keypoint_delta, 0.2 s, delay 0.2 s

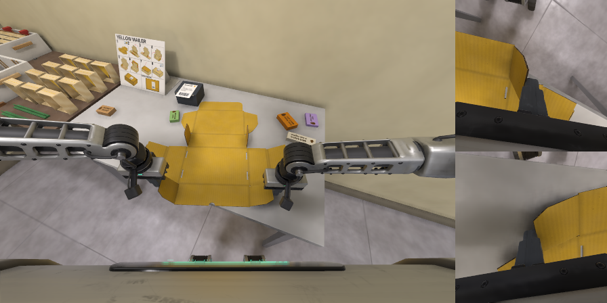R 163 509 196, 0 100 0, -100 0 3, 0. L -227 466 209, 0 100 0, -100 0 4, 0. Base. Head 0 54. Camera 541, 0 81 58, 100 0 0

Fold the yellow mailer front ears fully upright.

R458455501500500501500500501 L564506498499499499499499499 B500500500
